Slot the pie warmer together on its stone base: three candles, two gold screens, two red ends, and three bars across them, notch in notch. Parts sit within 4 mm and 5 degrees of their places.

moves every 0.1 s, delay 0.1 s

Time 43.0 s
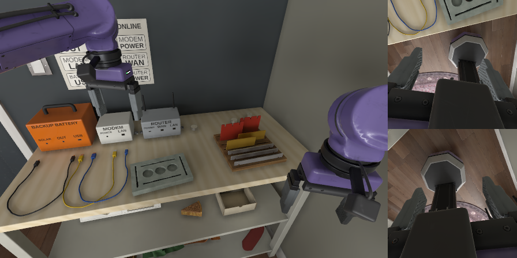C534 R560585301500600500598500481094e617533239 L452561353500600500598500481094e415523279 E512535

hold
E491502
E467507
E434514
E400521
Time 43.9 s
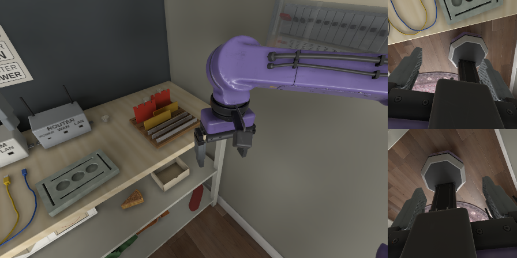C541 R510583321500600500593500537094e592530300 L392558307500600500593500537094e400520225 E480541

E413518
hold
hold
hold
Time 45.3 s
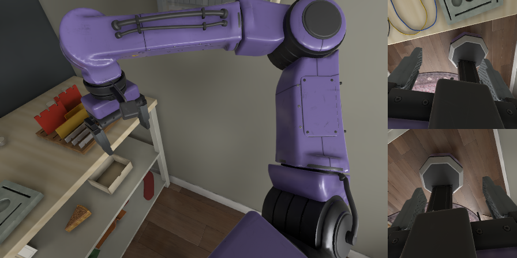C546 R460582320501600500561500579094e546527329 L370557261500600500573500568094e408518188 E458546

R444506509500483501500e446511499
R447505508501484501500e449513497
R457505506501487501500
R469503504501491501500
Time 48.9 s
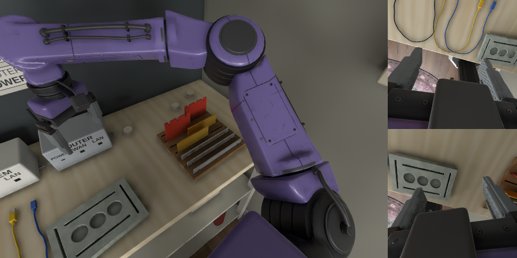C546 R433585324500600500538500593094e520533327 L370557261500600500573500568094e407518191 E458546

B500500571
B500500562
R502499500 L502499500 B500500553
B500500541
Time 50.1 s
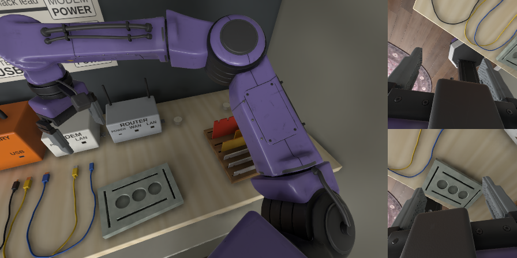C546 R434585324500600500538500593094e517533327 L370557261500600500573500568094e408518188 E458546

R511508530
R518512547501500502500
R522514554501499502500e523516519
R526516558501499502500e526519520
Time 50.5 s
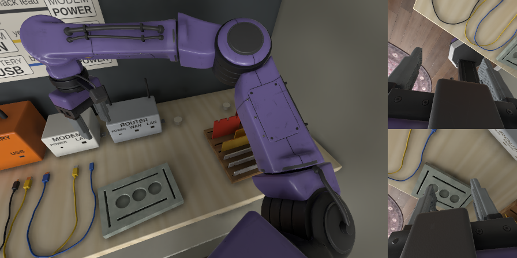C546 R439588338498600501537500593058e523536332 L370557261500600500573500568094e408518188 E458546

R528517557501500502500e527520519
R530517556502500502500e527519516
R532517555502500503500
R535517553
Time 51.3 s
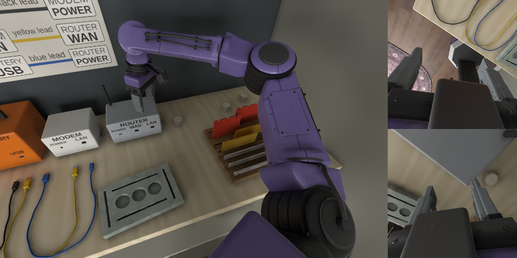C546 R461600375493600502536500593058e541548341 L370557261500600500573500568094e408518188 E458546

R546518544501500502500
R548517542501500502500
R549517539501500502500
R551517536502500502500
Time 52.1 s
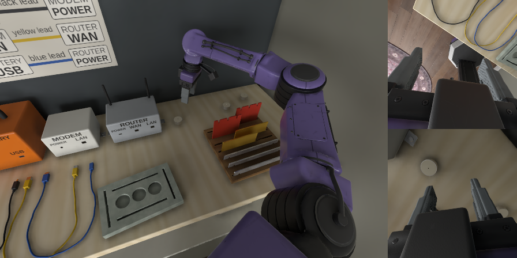C546 R496613404486599505535500594058e562560343 L370557261500600500573500568094e408518188 E458546

R559517524501499502500
R559518522501499502500
R559519519501500502500
R558522516501500502500
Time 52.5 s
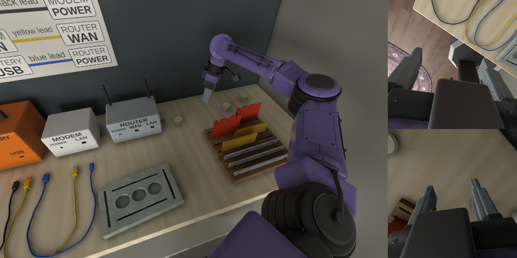C546 R517620413483598506534500594058e572565340 L370557261500600500573500568094e408518188 E458546

R554523513501500502500
R540523509
R525521506
R511514502
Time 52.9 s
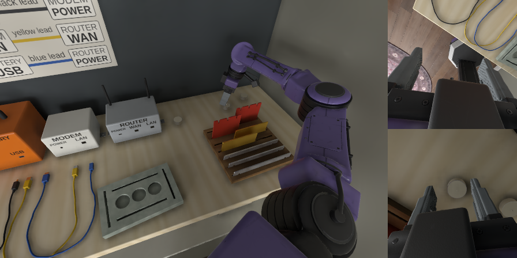C546 R535628418480598507534500594058e578569337 L370557261500600500573500568094e408518188 E458546

R504506501
hold
hold
R498504500501500500500
R497509500
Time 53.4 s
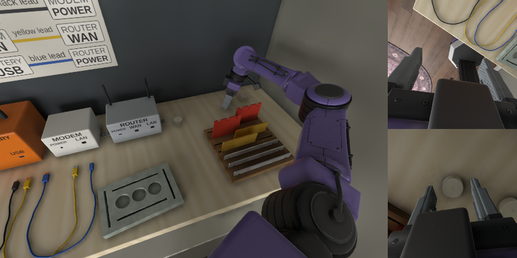C546 R537631418481598507534500594058e579570337 L370557261500600500573500568094e408518188 E458546

R497513500
R499513500
hold
hold
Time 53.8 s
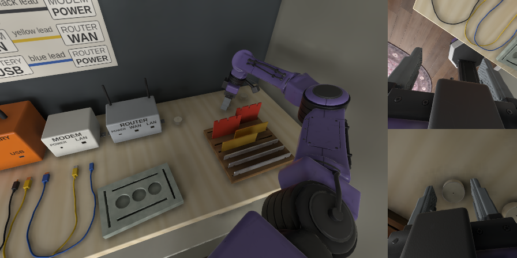C546 R536634418481598507534500594058e579570337 L370557261500600500573500568094e408518188 E458546

hold
R500500500500500501475
hold
hold
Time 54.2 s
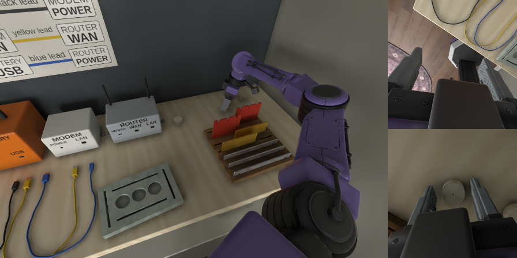C546 R536635419480598507534500594058e579571338 L370557261500600500573500568094e408518188 E458546

hold
hold
R500500499500500500495
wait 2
R500500500
hold
R498499499
R490491495500499500500
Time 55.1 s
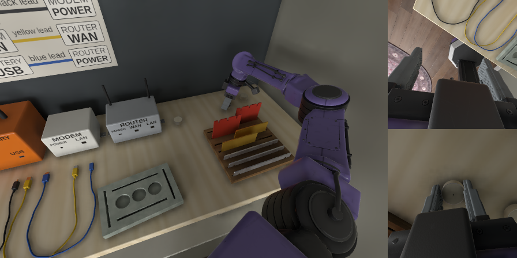C546 R536635418480598507534500594037e579571337 L370557261500600500573500568094e408518188 E458546

R478484489500498500500
R463481480500495500500
R451485472500492499500e499499501
R445489466500489500500
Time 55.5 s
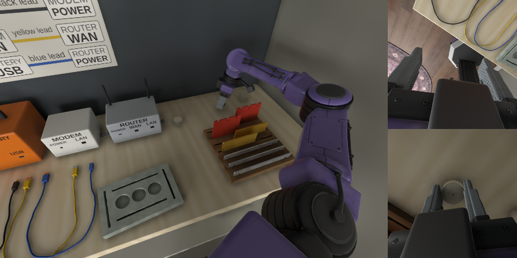C546 R527630414480598507530499595037e579570337 L370557261500600500573500568094e408518188 E458546

R444493463499488500500
R446494461499488501500
R447495459499489500500
R449496456500489500500
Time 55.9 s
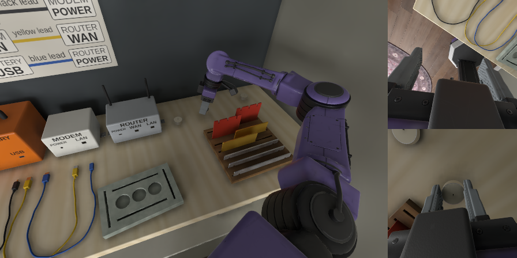C546 R508628400479598504516499599037e578569338 L370557261500600500573500568094e408518188 E458546

R451496454500489500500
R454496452500489500500
R456496450499489500500
R459496448499488501500e488497505
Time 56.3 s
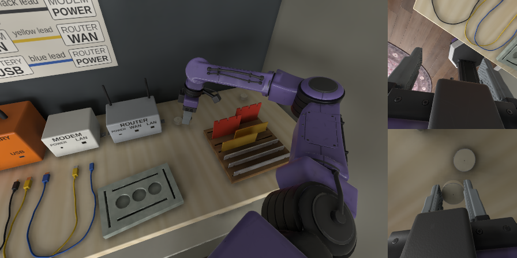C546 R490627383480598502503499600037e574567339 L370557261500600500573500568094e408518188 E458546

R461496446499488501500
R464496444499488500500
R466495442500489500500
R469495440500489500500
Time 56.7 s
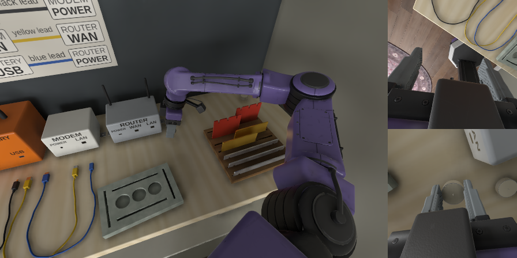C546 R476625363480598498488500599037e569565341 L370557261500600500573500568094e408518188 E458546

R472496439499489500500e481494505
R475496438499489500500
R478497438499489500500
R481498437500489500500
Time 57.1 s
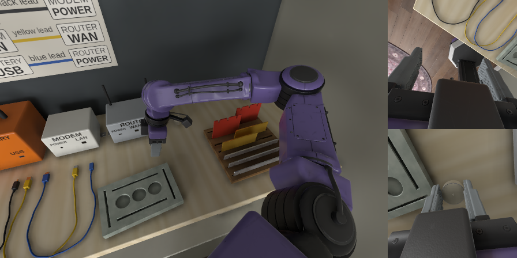C546 R467623341480598495475500597037e562562343 L370557261500600500573500568094e408518188 E458546

R483499436499488500500
R485502436499489500500e473493503
R488506440499490501500e472495502
R492511455500493501500e477500502
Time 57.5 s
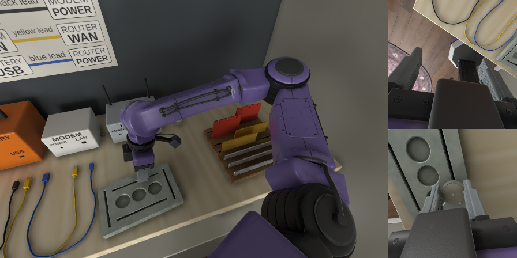C546 R461624315482598492460500592037e550557344 L370557261500600500573500568094e408518188 E458546

R496514472500496501500
R499511488499498500500
R500506495
hold
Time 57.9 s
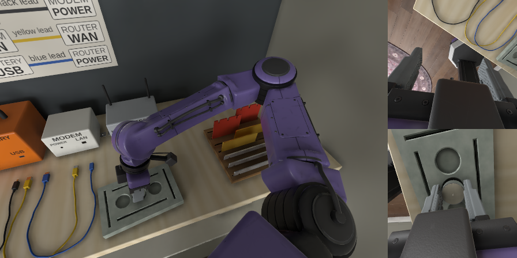C546 R460628307481598491457500590037e546558344 L370557261500600500573500568094e408518188 E458546

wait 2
R500500501
R500502501
R501504501500501501500
R501506500
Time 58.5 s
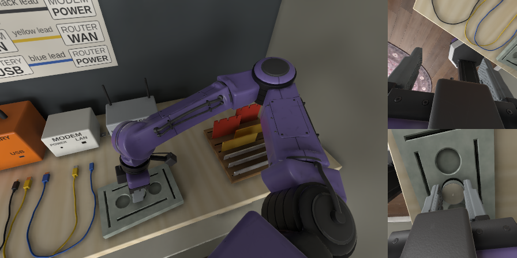C546 R460628307481598491456500590037e546558344 L370557261500600500573500568094e408518188 E458546

R500506500
R500506500
R500506500
hold
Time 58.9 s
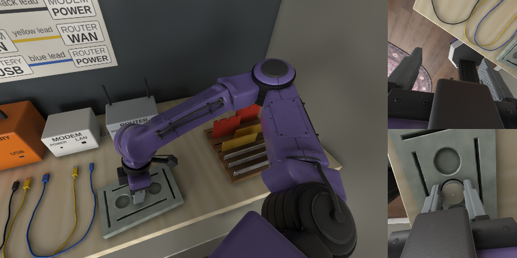C546 R460630308481598491457500590037e546559345 L370557261500600500573500568094e408518188 E458546

hold
hold
R500501500500500500515
hold
hold
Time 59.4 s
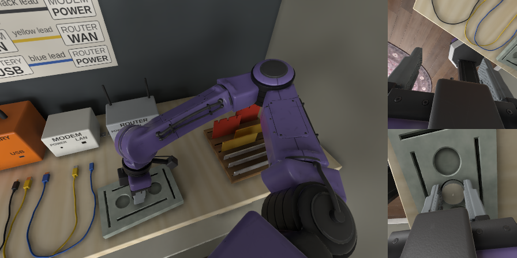C546 R460631308481598491457500590038e546559345 L370557261500600500573500568094e408518188 E458546

hold
R501496501
R502485505
R505478517501498499506
R511479536502494497500e519499498
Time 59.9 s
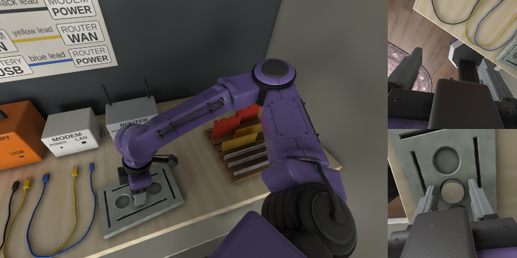C546 R460629308481598491457500590052e547558344 L370557261500600500573500568094e408518188 E458546

R516486552502491496500e525507499
R521493561503489495500
R523498563503489494500
R525500562504488494500
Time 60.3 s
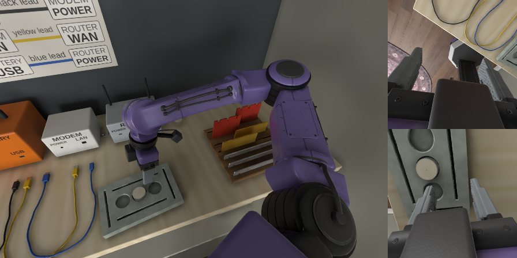C546 R465623324485599492449500586058e555559344 L370557261500600500573500568094e408518188 E458546

R526500560504488494500
R528501560505488494500e514507498
R530501560505489494500e514508498
R532502559505489495500e513509498
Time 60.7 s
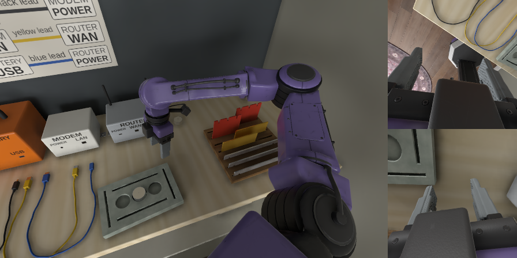C546 R473623346493600495437500577058e561561343 L370557261500600500573500568094e408518188 E458546

R534501558505488495500e511507498
R536501557505488495500e512505497
R538501556505488495500e512507497
R539501555506488495500
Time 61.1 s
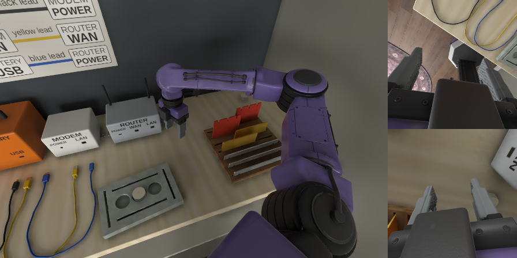C546 R485623367499600499426500567058e565564342 L370557261500600500573500568094e408518188 E458546

R540502554506488495500
R542501553506488496500
R544501551506488496500
R546501550506489496500
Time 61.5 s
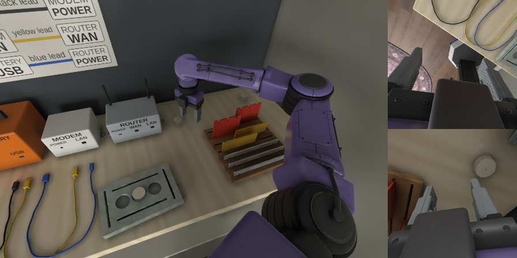C546 R499624387504600506417500555058e569566341 L370557261500600500573500568094e408518188 E458546

R547501548507489496500
R548501546507488497500
R549501545507488497500
R551501544507488497500e511509496
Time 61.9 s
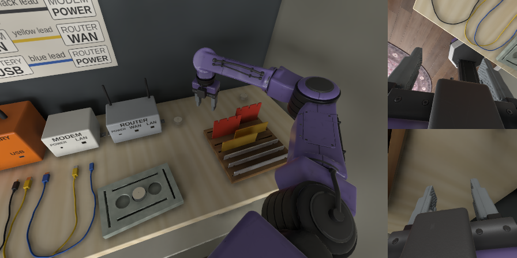C546 R515624405506599514409500542058e573567340 L370557261500600500573500568094e408518188 E458546

R552500542507488497500
R553500540507488498500
R554501539507488498500
R555502538507488498500
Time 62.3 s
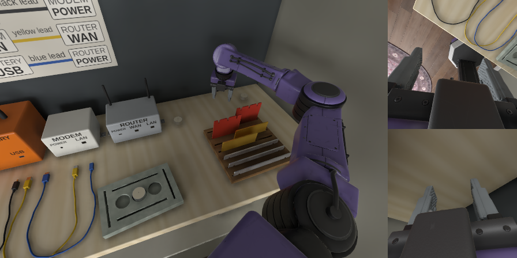C546 R533624420506597522404500528058e577570338 L370557261500600500573500568094e408518188 E458546

R555504536507489498500
R553507533507489498500
R546511527507490499500
R534514519
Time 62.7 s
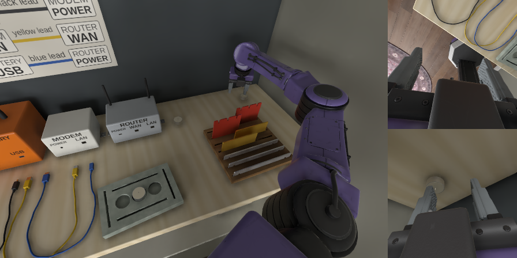C546 R553626434504595530401500514058e578571338 L370557261500600500573500568094e408518188 E458546

R520513511
R508509505
hold
hold
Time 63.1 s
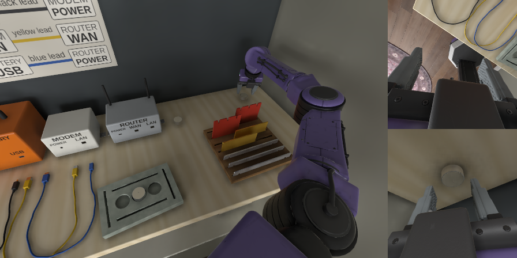C546 R562630439503594534400500509058e577572338 L370557261500600500573500568094e408518188 E458546

hold
hold
R499504499500499500500
R498508498
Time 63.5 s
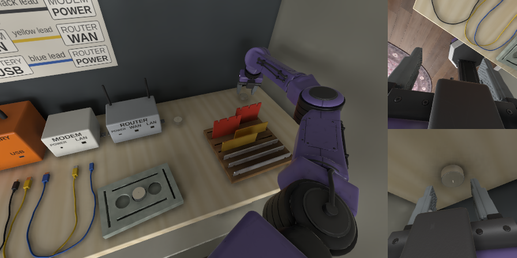C546 R562630439503594534400500509058e577572338 L370557261500600500573500568094e408518188 E458546

R498511498
R498511499
R499508500
hold
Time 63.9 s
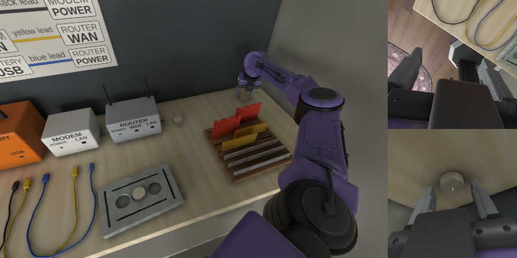C546 R561634438503594534400500508058e578573338 L370557261500600500573500568094e408518188 E458546

hold
R500499499500500499475
hold
hold
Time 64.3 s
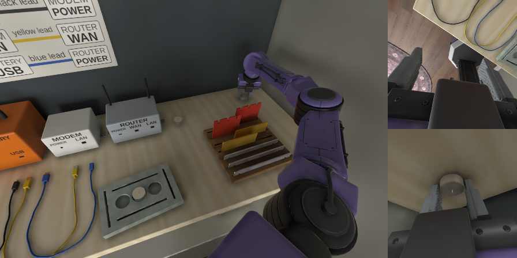C546 R561635438503594534400500508037e577573338 L370557261500600500573500568094e408518188 E458546

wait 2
R500500500501500501495
hold
R500500500500500500500
hold
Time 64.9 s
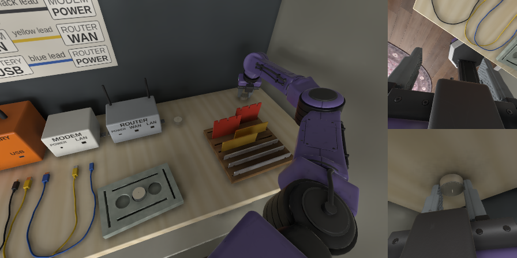C546 R561635438503594535400500508037e578573338 L370557261500600500573500568094e408518188 E458546

hold
R491491495500501500500
R480484489500502500500
R465481480500506500500
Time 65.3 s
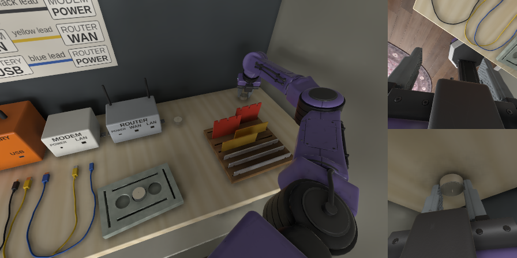C546 R559633437503594534400500509037e578573338 L370557261500600500573500568094e408518188 E458546

R455485473500509500500
R448490468500512500500
R447494465500512500500e501499500
R448496463499513500500e497501502
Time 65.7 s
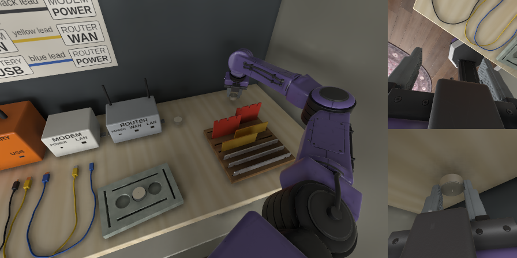C546 R544628428507594534402500520037e581571336 L370557261500600500573500568094e408518188 E458546

R449496461499513500500
R450497459499513501500
R451497458499512501500
R452497456499512500500
